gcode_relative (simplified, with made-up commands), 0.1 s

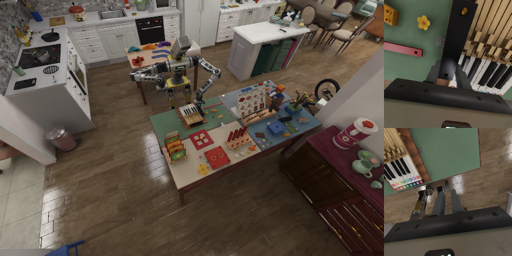R 350 -270 282, 0 0 -100, 0 -100 0, 15. L 435 101 65, 1 1 -100, 7 -100 -1, 36. Base. Camera 1618 -468 1407, -55 23 -80, 36 93 3

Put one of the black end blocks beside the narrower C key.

T2 G91 G1 X0.0 Y0.0 Z-1.9 A0.0 B0.0 C0.0 S0.2
